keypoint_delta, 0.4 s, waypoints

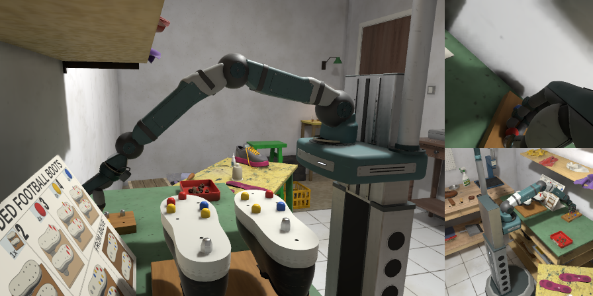R -361 369 826, 0 100 0, -98 0 -21, 9, tips 15 35 124, 24 59 125, 6 59 126. Base. Camera 409, 0 19 98, 100 -1 0

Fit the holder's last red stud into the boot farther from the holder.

R619424461490499501509499500t501510497i499496499m500494498 B500500500
